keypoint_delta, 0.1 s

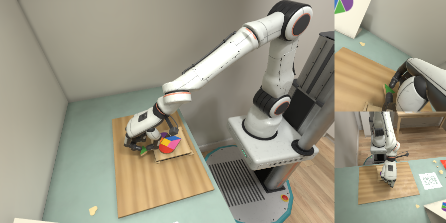R -113 600 450, 0 100 0, -100 0 -1, 5, tips 25 47 155, 25 83 157, 9 63 91, -14 59 81, -31 59 74. Base. Camera 649, -2 66 75, 100 3 0

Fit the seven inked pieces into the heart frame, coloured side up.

R508500509497500501507500495t500506498i501494497m500501498r500502498l500500499 B500500500
